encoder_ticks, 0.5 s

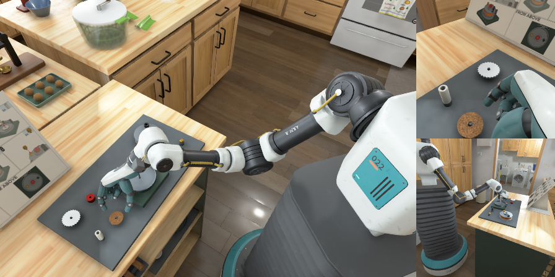R joints 25 14 92 27 -68 33, 608 -247 51, 19 53 -82, 94 -34 0, 32, tips 15 14 124, 15 79 125, 6 44 74, -10 40 66, -22 39 59. Torso joints 365. Camera 505 149 798, -24 -59 -77, -95 31 6
2336,2203,3093,2355,1270,2423,32,15,14,124,15,79,125,6,44,74,-10,40,66,-22,39,59,365

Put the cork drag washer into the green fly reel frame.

2336,2169,3054,2329,1306,2404,33,15,14,124,15,80,125,6,44,74,-10,40,66,-21,39,59,365
